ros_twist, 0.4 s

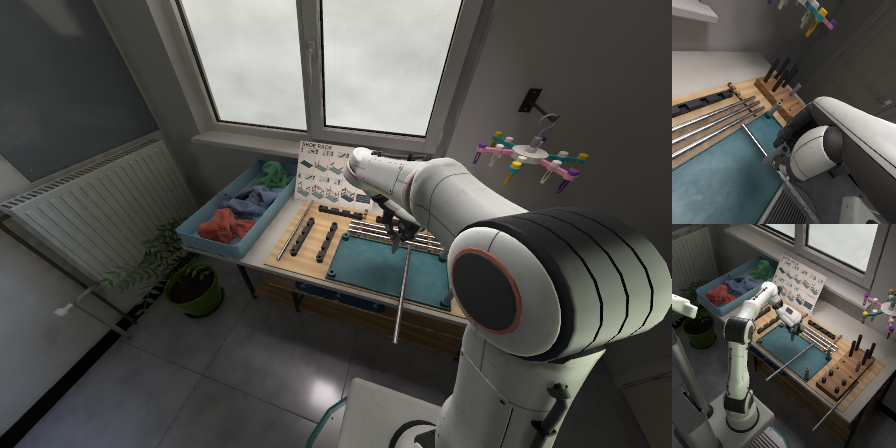R 574 138 207, 1 -1 -100, 34 -94 1, 11, tips 21 50 176, 34 82 178, 9 82 178, -15 60 80, -31 60 72. Base. Camera 21 182 731, 70 21 -68, 29 -96 0

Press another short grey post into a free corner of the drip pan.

twist: {linear: {x: -0.115, y: 0.262, z: -0.020}, angular: {x: -0.01, y: 0.00, z: -0.28}}
gripper: {position: 0.000}
thumb: {thumb_x: 0.000, thumb_y: 0.000, thumb_z: 0.000}
index: {index_x: 0.000, index_y: 0.000, index_z: 0.000}
middle: {middle_x: 0.000, middle_y: 0.000, middle_z: 0.000}
ring: {ring_x: 0.000, ring_y: 0.000, ring_z: 0.000}
little: {little_x: 0.000, little_y: 0.000, little_z: 0.000}
cmd_vel: {linear: {x: 0.000, y: 0.000}, angular: {z: 0.000}}
